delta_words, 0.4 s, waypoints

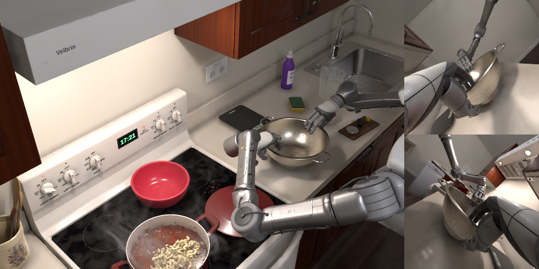R 477 1161 1574, -46 86 -22, -66 -50 -57, 52, tips 13 17 134, 25 84 135, 6 84 135, -12 85 131. L 272 1161 1426, 33 87 37, -74 48 -46, 52, tips 13 -16 134, 25 -84 135, 7 -84 135, -11 -86 131. Base. Camera 1248, -1 60 80, 100 1 0

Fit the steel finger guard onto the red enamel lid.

R right 15 up 34 away 8 open 1t500500500i500500500m500500500r500500500 L left 12 up 34 near 13 open 1t500499500i500500500m500500500r500501500 B500500500
